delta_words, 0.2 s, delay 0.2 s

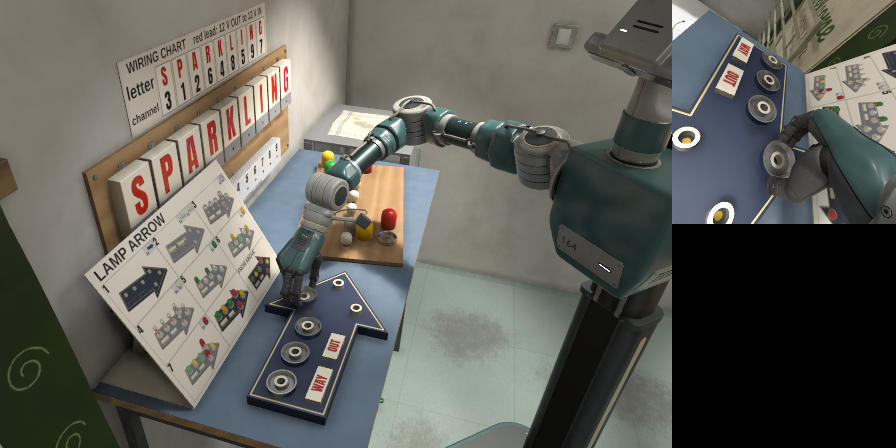R -48 711 807, -1 100 -1, -54 -1 -84, 46, tips 15 15 124, 24 77 125, 6 76 125, -10 43 56, -22 42 51. Base. Camera 758, 2 55 83, 100 -3 0

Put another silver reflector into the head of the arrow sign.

R down 7 close 14t501505500i500497500m500497500r500499500l500500501
